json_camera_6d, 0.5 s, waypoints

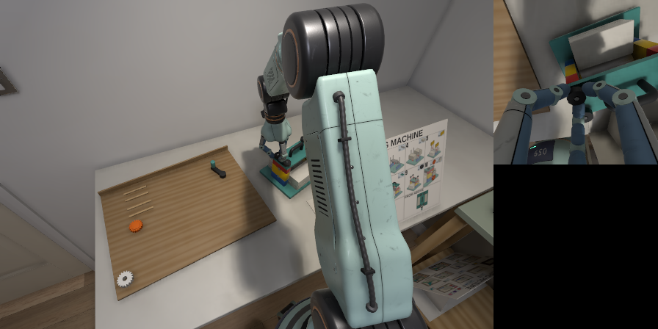R 105 -32 826, 14 70 70, 98 2 -21, 19, tips 0 -17 145, 16 9 146, -12 12 146. Base. Head -39 48. Camera 722, 0 -67 -74
{"arm": {"position": [0.105, -0.032, 0.826], "rotation": [0.165, -0.717, 0.677, 0.977, 0.024, -0.212], "gripper": 0.019, "thumb": [0.000, -0.017, 0.145], "index": [0.016, 0.009, 0.146], "middle": [-0.012, 0.012, 0.146]}, "base": [0.000, 0.000, 0.000], "head": [-0.680, 0.838]}

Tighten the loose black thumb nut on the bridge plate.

{"arm": {"position": [0.105, -0.032, 0.826], "rotation": [0.288, -0.705, 0.648, 0.947, 0.111, -0.300], "gripper": 0.004, "thumb": [0.001, -0.004, 0.139], "index": [-0.008, 0.002, 0.133], "middle": [0.005, -0.009, 0.131]}, "base": [0.000, 0.000, 0.000], "head": [-0.678, 0.838]}
